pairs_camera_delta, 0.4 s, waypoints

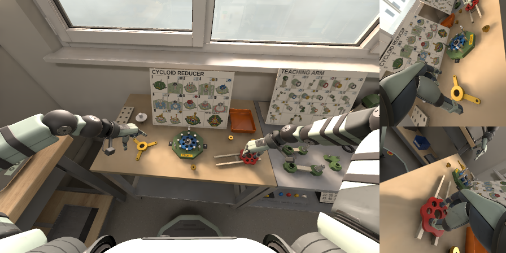R 284 139 673, 0 62 79, -100 -7 5, 22, tips 13 15 105, 13 63 105, 6 36 62, -8 33 55. L -232 64 614, 0 62 78, -71 55 -44, 60, tips 12 10 103, 13 -89 104, 5 -36 62, -8 -34 55. Base. Head 0 52. Camera 643, 0 -62 -79

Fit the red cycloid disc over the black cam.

R: position x=+0 y=+5 z=+7 rotation rx=+0.0 ry=-0.2 rz=-0.2 grip=+1 thumb thumb_x=+0 thumb_y=+0 thumb_z=+0 index index_x=+0 index_y=+0 index_z=+0 middle middle_x=+0 middle_y=+0 middle_z=-1 ring ring_x=+0 ring_y=+0 ring_z=+0 | L: position x=+0 y=+0 z=+0 grip=-1 thumb thumb_x=+0 thumb_y=+0 thumb_z=+0 index index_x=+0 index_y=+1 index_z=+0 middle middle_x=+0 middle_y=+0 middle_z=+0 ring ring_x=+0 ring_y=+0 ring_z=+0 | base forward=+0 left=+0 turn_left=+0.0
